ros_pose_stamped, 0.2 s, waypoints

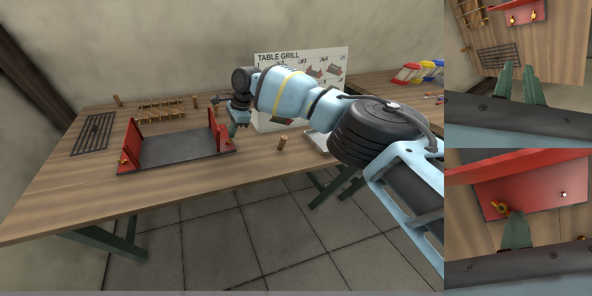R 652 -37 40, -4 18 -98, 96 26 0, 0. L 437 389 316, 46 1 -89, -87 17 -45, 16. Base. Head 0 47. Camera 215 0 425, 69 0 -73, 0 -100 0
right_pose: {position: {x: 0.6516, y: -0.0370, z: 0.0402}, orientation: {x: -0.604, y: -0.792, z: -0.057, w: 0.071}}
right_gripper: {position: 0.0000}
left_pose: {position: {x: 0.4370, y: 0.3889, z: 0.3156}, orientation: {x: -0.624, y: 0.744, z: -0.151, w: 0.185}}
left_gripper: {position: 0.0162}
base: {forward: 0.0000, left: 0.0000, turn_left: 0.000}
head: {pan: 0.000, tilt: 0.813}

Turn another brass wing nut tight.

right_pose: {position: {x: 0.6346, y: -0.0480, z: 0.0402}, orientation: {x: -0.603, y: -0.792, z: -0.056, w: 0.070}}
left_pose: {position: {x: 0.4369, y: 0.3892, z: 0.3155}, orientation: {x: -0.624, y: 0.744, z: -0.151, w: 0.185}}
base: {forward: 0.0001, left: 0.0001, turn_left: 0.000}
head: {pan: -0.002, tilt: 0.811}
